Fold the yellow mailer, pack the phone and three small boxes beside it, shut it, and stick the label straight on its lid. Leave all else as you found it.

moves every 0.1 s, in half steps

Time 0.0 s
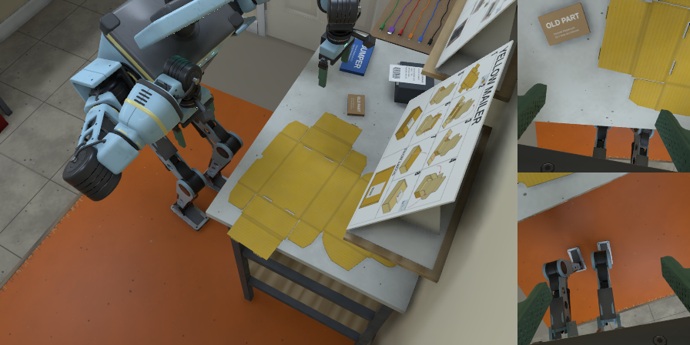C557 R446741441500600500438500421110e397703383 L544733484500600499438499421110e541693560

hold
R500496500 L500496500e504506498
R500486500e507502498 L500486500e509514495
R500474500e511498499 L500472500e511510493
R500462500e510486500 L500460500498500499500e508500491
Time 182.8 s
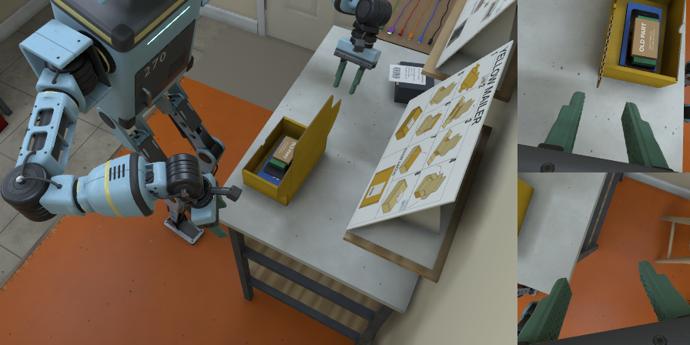C557 R468739371525597503511500401068e375690365 L550731465469583454417500555034e531690559

R583458541499438498496 L489524459
R583460545499440498500 L485538474497500499495
R582464546500440500496 L483542478
R580464547500440500500 L483542475
R578470551499440498496 L485538478
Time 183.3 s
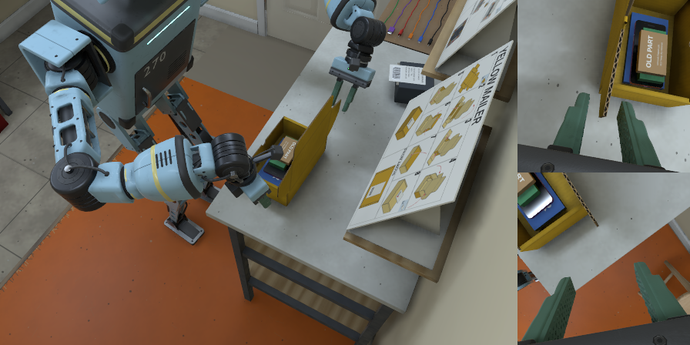C557 R491729383520597516563500422056e401687368 L546742457468582452417500556030e531695554

R572486565499442498500e591488535 L491524487
R562502571500448500496
R542520551500468500500
R518538524500490500496
R506546508
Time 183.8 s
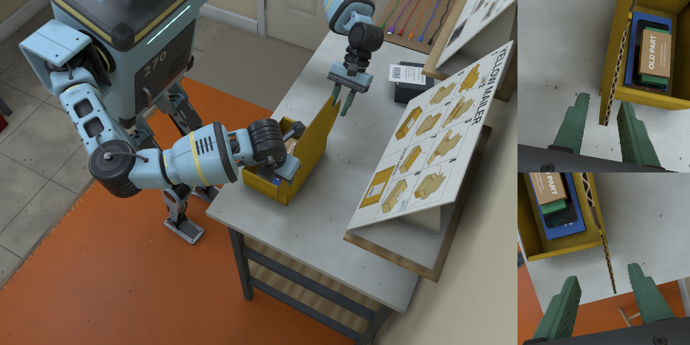C557 R502733396514597521583500445048e418687375 L545744456468582452417500555030e531697552

R504542507499502498496 L499498498500500500496
R504526507
R502508503500500500496 L500500500500500500496
L500500500500500500496
R499500498500500500496
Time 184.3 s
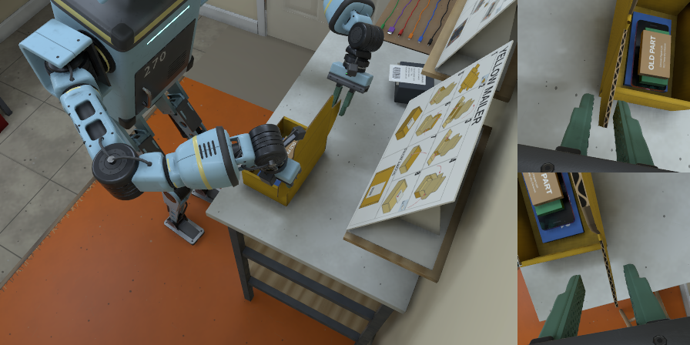C557 R503738397514597521583500445036e418690376 L545744456468582452417500555022e531697552

L500500500500500500496
R500500500500500500496
L500500500500500500496
R500498500500500500496
L500500500500500500496
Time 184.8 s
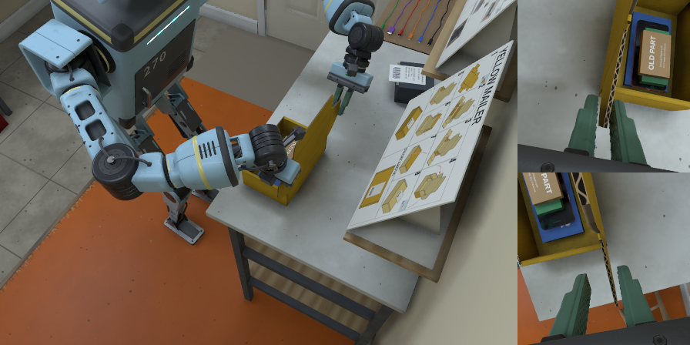C557 R503738396514597521583500445028e418690376 L545744456468582452417500555009e531697552

R500500500500500500496
L500498500500500500497
R500500500500500500496
L500498500500500500497
R500500500500500500496
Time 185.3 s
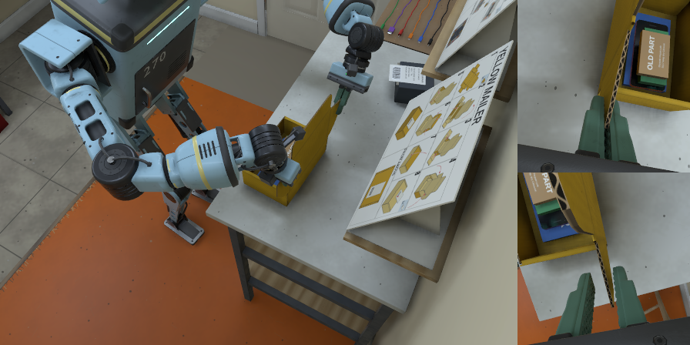C557 R503738396514597521583500445016e418690376 L545744456468582452417500556002e531697552

hold
R500500500500500500496 L500500500500500500506
hold
R500500500500500500497
hold
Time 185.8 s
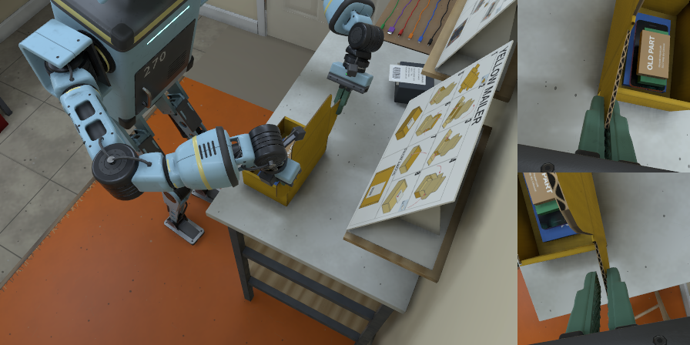C557 R503738396514597521583500445009e418690376 L545744456468582452417500556002e531697552

R500500500500500500497
hold
R500500500500500500497
hold
hold
R500500500500500500506
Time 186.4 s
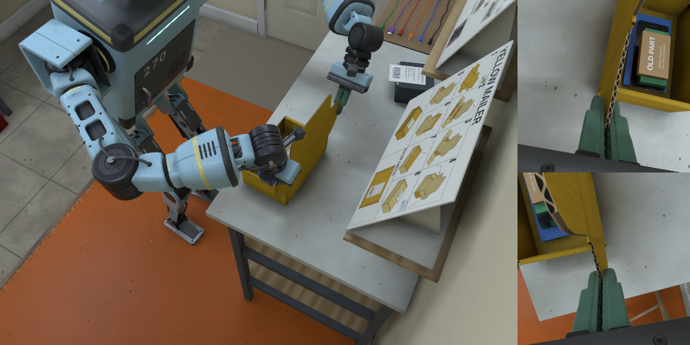C557 R503738396514597521583500445002e418690376 L545744456468582452417500556003e531697552

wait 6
R500498500 L501500502
L502500503
hold
hold
hold
R493498504501524497500 L492500506500474500500
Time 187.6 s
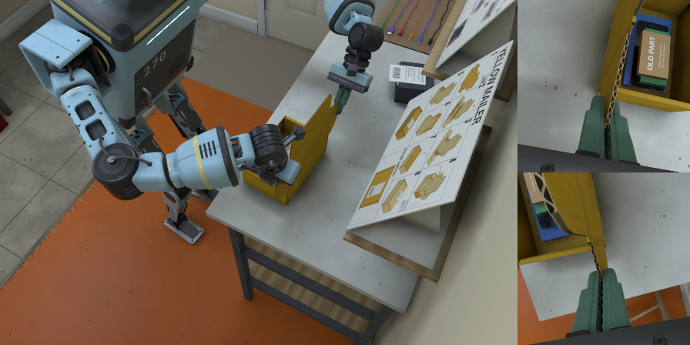C557 R503738397514597521582500443002e419690376 L545744456469582452416500554003e531697552

R486498512499550496500e468494481 L482500512499448498500e497484564
R482498517499562496500e466490482 L473500513498438497500e497478567
R483500518501562497500 L472500512497440499500e496478551
R488500518501560497500 L473502506498442501500
R490502517501558497500 L472502502498444501500
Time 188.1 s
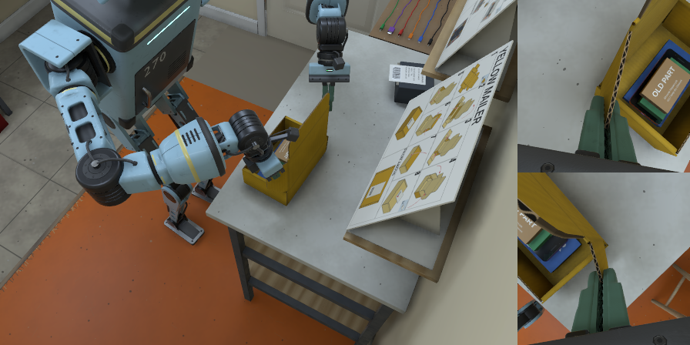C557 R499738401526596509541497409002e411689372 L539744459501581441400503502003e530692567

R489502519499556496500 L471504500497446499500e497520507
R487502523497556492500 L468506500495446496500e497548499
R487506528496556486500 L467508498490444492500e498550487
R488508529498558482500 L466510496487442492500
R491508530499560481500 L467512491484442491500
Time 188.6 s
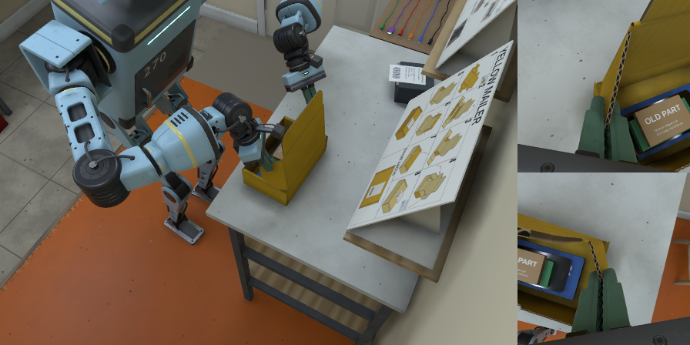C557 R495739408537592489488493401002e410689371 L531745459538573444414507450003e529701565

R494510531500560478500 L468512488483442492500
R496512529502560477500 L469512487481442493500
R497512531502558477500e531516518 L473512485478442496500e486552415
R493514526499544477500 L475514488478456493500
R490518521493524476500 L479518495480476485500
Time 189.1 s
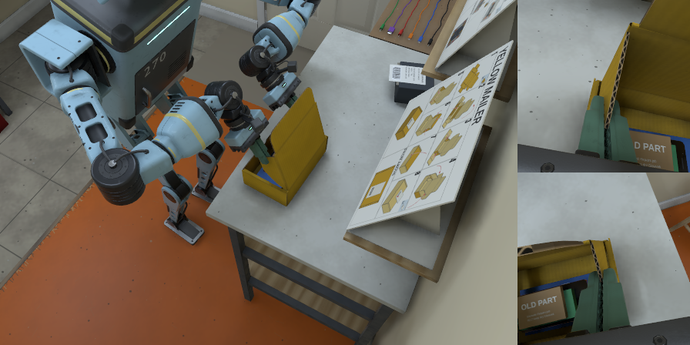C557 R493742414546583468442500419002e416693375 L525748456569559457448499415003e527714546

R486524519488508475500 L482522502481492479500
R484526516485502474500 L483522504483500478500
R484526516483498475500 L486524504484502477500e488528501
R485528513483498475500 L486524504484502477500e487526499
R486530512483498475500 L488526503484502477500e486530500
